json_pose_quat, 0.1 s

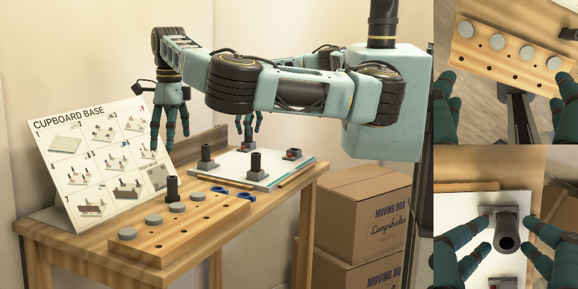R 449 -584 60, 1 0 -100, -36 -93 0, 37, tips 19 -27 131, 19 27 131, -19 26 131, -19 -26 131. L 513 122 208, 0 0 -100, 0 -100 0, 112, tips 19 66 131, 19 -66 131, -19 -66 131, -19 66 131. Base. Camera 147 1212 512, 22 -94 -27, -97 -23 0
{"right": {"position": [0.449, -0.584, 0.060], "rotation": [0.002, 0.983, -0.184, 0.003], "gripper": 0.037, "thumb": [0.019, -0.027, 0.131], "index": [0.019, 0.027, 0.131], "middle": [-0.019, 0.026, 0.131], "ring": [-0.019, -0.026, 0.131]}, "left": {"position": [0.513, 0.122, 0.208], "rotation": [0.001, -1.000, 0.000, 0.001], "gripper": 0.112, "thumb": [0.019, 0.066, 0.131], "index": [0.019, -0.066, 0.131], "middle": [-0.019, -0.066, 0.131], "ring": [-0.019, 0.066, 0.131]}, "base": [0.000, 0.000, 0.000]}

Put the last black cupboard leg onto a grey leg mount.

{"right": {"position": [0.449, -0.584, 0.061], "gripper": 0.036, "ring": [-0.019, -0.027, 0.131]}, "left": {"position": [0.514, 0.122, 0.208], "rotation": [0.000, -1.000, 0.000, 0.001]}}
